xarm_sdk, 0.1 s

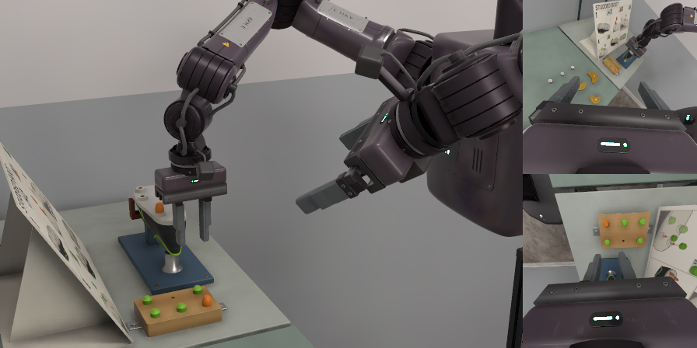R 520 -200 136, 0 -1 -100, 99 11 0, 32. L 456 206 376, 36 -76 -55, -72 -60 36, 110. Base. Camera 808 945 656, -32 -89 -33, -94 34 -1
right.set_servo_cartesian([519.7, -200.0, 135.9, 179.8, 0.4, 96.2])
right.set_gripper_position(245)
left.set_servo_cartesian([456.5, 205.6, 376.2, 146.9, -49.2, -23.7])
left.set_gripper_position(850)
base.move(0.0, 0.0, 0.0)

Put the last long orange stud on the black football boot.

right.set_servo_cartesian([514.9, -177.8, 110.3, 179.9, 0.4, 123.2])
left.set_servo_cartesian([456.7, 205.6, 376.3, 146.9, -49.2, -23.8])
